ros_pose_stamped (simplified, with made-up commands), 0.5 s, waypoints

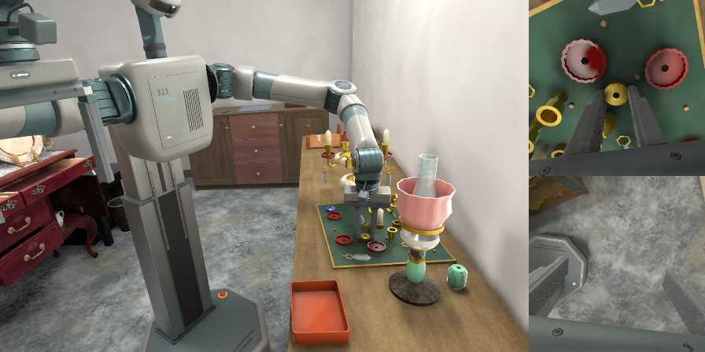R 454 -480 441, 0 0 -100, 0 -100 0, 128. L 625 234 28, -4 11 -99, -93 -38 0, 30. Base. Camera 928 -608 594, -59 72 -37, 79 60 -9
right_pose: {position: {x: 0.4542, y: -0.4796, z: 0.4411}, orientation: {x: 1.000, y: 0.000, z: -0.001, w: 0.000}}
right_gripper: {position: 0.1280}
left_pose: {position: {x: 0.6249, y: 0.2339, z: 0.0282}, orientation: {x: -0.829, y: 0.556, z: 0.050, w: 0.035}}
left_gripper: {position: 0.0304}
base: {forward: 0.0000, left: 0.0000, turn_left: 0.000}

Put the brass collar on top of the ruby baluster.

right_pose: {position: {x: 0.4541, y: -0.4796, z: 0.4411}, orientation: {x: 1.000, y: 0.000, z: -0.001, w: 0.000}}
left_pose: {position: {x: 0.5780, y: 0.2825, z: 0.1163}, orientation: {x: -0.829, y: 0.556, z: 0.050, w: 0.035}}
left_gripper: {position: 0.0003}
base: {forward: 0.0001, left: -0.0002, turn_left: -0.001}
